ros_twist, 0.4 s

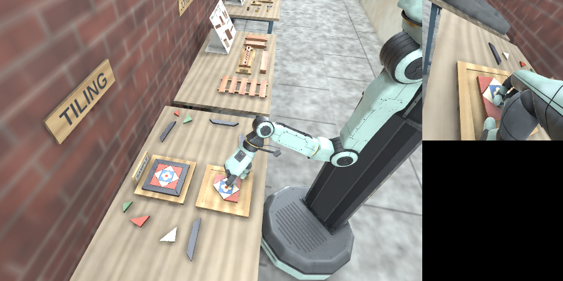R 483 -169 23, 0 0 -100, 99 15 0, 18, tips 23 30 129, 23 80 131, 8 54 76, -13 52 68. Base. Camera 861 268 894, -34 -59 -74, -87 50 0

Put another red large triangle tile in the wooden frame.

twist: {linear: {x: 0.000, y: 0.000, z: 0.000}, angular: {x: 0.00, y: 0.00, z: 0.00}}
gripper: {position: 0.020}
thumb: {thumb_x: 0.002, thumb_y: -0.023, thumb_z: 0.008}
index: {index_x: -0.003, index_y: 0.025, index_z: 0.008}
middle: {middle_x: 0.000, middle_y: 0.000, middle_z: 0.000}
ring: {ring_x: 0.000, ring_y: 0.000, ring_z: 0.000}
cmd_vel: {linear: {x: 0.000, y: 0.000}, angular: {z: 0.000}}
